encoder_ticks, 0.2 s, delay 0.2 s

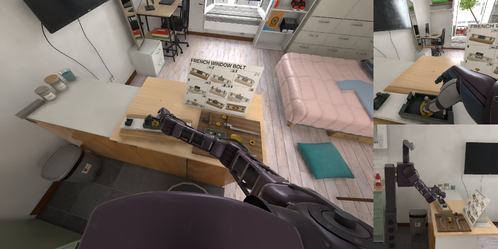R joints 37 3 -71 88 -2 -59 106, 484 196 136, 13 66 -74, 98 -19 0, 35, tips 13 8 107, 12 73 107, 5 37 62, -8 34 55, -18 33 50. Torso joints 799. Base. Head 5 59. Camera 119 5 685, 52 4 -86, 8 -100 0
2472,2086,1241,3053,2022,1382,3258,35,13,8,107,12,73,107,5,37,62,-8,34,55,-18,33,50,799,0,0,2048,2100,2716

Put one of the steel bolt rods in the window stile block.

2472,2086,1241,3053,2022,1382,3258,61,13,-11,103,13,89,104,5,37,62,-8,34,55,-18,33,50,799,0,0,2048,2100,2716
